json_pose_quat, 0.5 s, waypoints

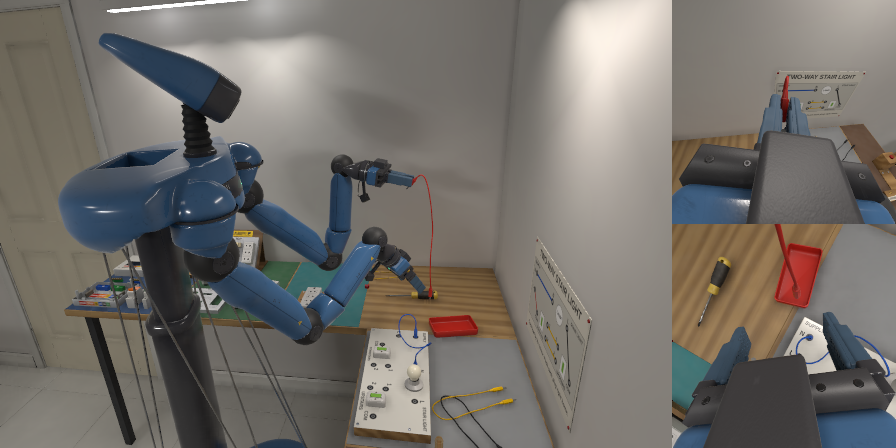R 585 149 213, 54 24 -81, 41 -91 0, 89. L 587 206 533, 89 -43 -16, -44 -89 -6, 10. Base. Camera 332 -1032 888, 2 93 -36, 100 -4 -6
{"right": {"position": [0.585, 0.149, 0.213], "rotation": [0.065, -0.930, -0.199, -0.304], "gripper": 0.089}, "left": {"position": [0.587, 0.206, 0.533], "rotation": [0.125, 0.737, -0.194, 0.636], "gripper": 0.010}, "base": [0.000, 0.000, 0.000]}

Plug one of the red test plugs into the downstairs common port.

{"left": {"rotation": [0.124, 0.738, -0.193, 0.635], "gripper": 0.000}}
